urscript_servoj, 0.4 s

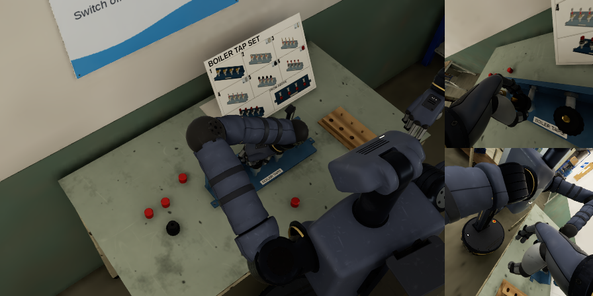R joints 149 96 -109 125 -32 109 124, 230 -330 1092, 0 0 -100, -34 94 0, 53, tips 15 13 124, 24 81 125, 6 81 125, -10 40 66, -22 39 60. L joints 115 8 -117 111 88 -92 154, 454 53 909, 2 -3 -100, -56 -83 1, 35, tips 15 -20 124, 23 -71 125, 6 -70 125, -10 -43 56, -22 -42 51. Torso joints 622. Base. Camera -253 512 2139, 53 -25 -81, -43 -90 0
servoj([2.5935, 1.6824, -1.9053, 2.1772, -0.5600, 1.8970, 2.1589]) # right
rq_move(113) # right
set_thumb([0.015, 0.013, 0.124]) # right
set_index([0.024, 0.081, 0.125]) # right
set_middle([0.006, 0.081, 0.125]) # right
set_ring([-0.010, 0.040, 0.066]) # right
set_little([-0.022, 0.039, 0.060]) # right
servoj([1.9986, 0.1446, -2.0469, 1.9398, 1.5275, -1.6065, 2.6818]) # left
rq_move(162) # left
set_thumb([0.015, -0.020, 0.124]) # left
set_index([0.023, -0.071, 0.125]) # left
set_middle([0.006, -0.070, 0.125]) # left
set_ring([-0.010, -0.043, 0.056]) # left
set_little([-0.022, -0.042, 0.051]) # left
set_torso([0.622])
set_base([0.000, 0.000, 0.0000])

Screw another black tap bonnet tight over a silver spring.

servoj([2.5924, 1.6810, -1.9066, 2.1758, -0.5609, 1.8960, 2.1574]) # right
set_little([-0.021, 0.039, 0.060]) # right
servoj([2.0046, 0.3207, -2.0586, 2.1456, 1.1890, -1.3998, 2.2464]) # left
rq_move(201) # left
set_thumb([0.017, -0.046, 0.117]) # left
set_index([0.021, -0.057, 0.122]) # left
set_middle([0.006, -0.058, 0.121]) # left
set_little([-0.021, -0.042, 0.051]) # left
set_base([0.000, 0.000, -0.0001])
